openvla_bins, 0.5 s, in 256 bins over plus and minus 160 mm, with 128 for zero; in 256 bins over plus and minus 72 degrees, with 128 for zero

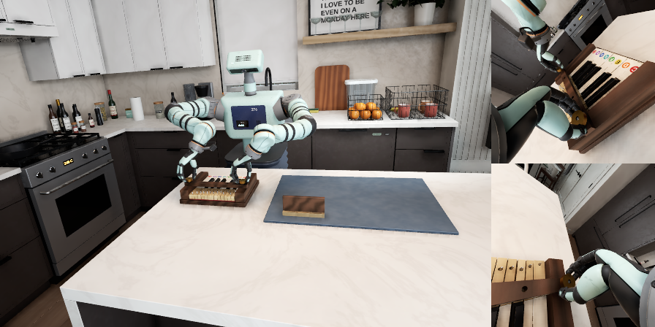R -231 60 1272, 8 94 33, -87 22 -44, 23, tips 13 21 105, 20 57 106, 5 56 106. L -13 64 1208, 8 94 33, 98 -1 -19, 23, tips 12 -20 105, 20 -56 105, 6 -56 106. Base. Camera 1450, -8 -94 -33

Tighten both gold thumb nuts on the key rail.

129 128 128 121 39 97 122 128 123 128 128 135 128 129 137 128 128 128 129 121 42 98 120 128 133 128 128 122 128 128 120 128 128 128 128
